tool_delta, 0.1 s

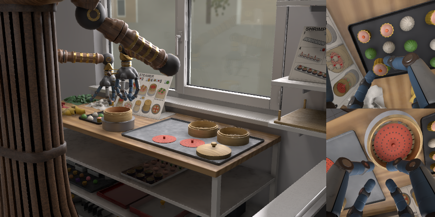R -211 473 2146, 0 100 1, 28 -1 96, 44, tips 0 -32 179, 31 0 179, 0 31 179, -31 0 179. L -349 570 2438, 5 100 0, -19 1 -98, 31, tips 0 22 179, 136 0 165, 0 -29 179, -141 0 162. Base. Camera 670, 0 25 97, 100 0 0

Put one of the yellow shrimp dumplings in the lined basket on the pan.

R452502477501500498533t500482500i519500500m500520500r481500500 L518547478499500497485t500498499i501500500m500503499r500500500 B500500500
